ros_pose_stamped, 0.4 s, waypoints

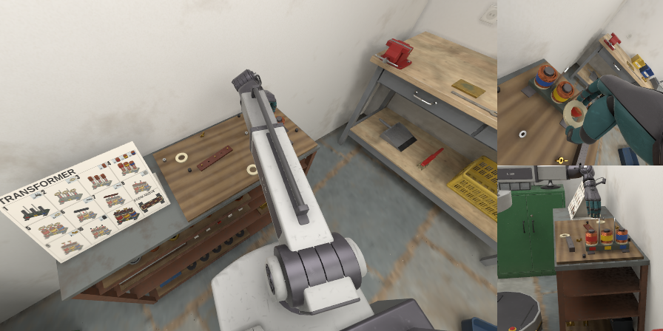R 723 -153 181, 0 0 -100, 37 -93 0, 53, tips 15 11 122, 21 79 123, 4 80 123, -12 73 120, -28 75 107. Base. Camera 22 148 837, 54 -18 -82, -32 -95 0
pose: {position: {x: 0.7230, y: -0.1530, z: 0.1812}, orientation: {x: -0.982, y: -0.187, z: 0.001, w: 0.002}}
gripper: {position: 0.0535}
thumb: {thumb_x: 0.0147, thumb_y: 0.0113, thumb_z: 0.1219}
index: {index_x: 0.0207, index_y: 0.0794, index_z: 0.1229}
middle: {middle_x: 0.0038, middle_y: 0.0801, middle_z: 0.1229}
ring: {ring_x: -0.0125, ring_y: 0.0735, ring_z: 0.1199}
little: {little_x: -0.0277, little_y: 0.0754, little_z: 0.1073}
base: {forward: 0.0000, left: 0.0000, turn_left: 0.000}

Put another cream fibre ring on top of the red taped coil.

pose: {position: {x: 0.7167, y: -0.2352, z: 0.1912}, orientation: {x: -0.980, y: -0.199, z: -0.003, w: -0.003}}
gripper: {position: 0.0510}
thumb: {thumb_x: 0.0147, thumb_y: 0.0123, thumb_z: 0.1216}
index: {index_x: 0.0207, index_y: 0.0780, index_z: 0.1229}
middle: {middle_x: 0.0037, middle_y: 0.0792, middle_z: 0.1227}
ring: {ring_x: -0.0125, ring_y: 0.0734, ring_z: 0.1199}
base: {forward: 0.0002, left: 0.0002, turn_left: 0.000}
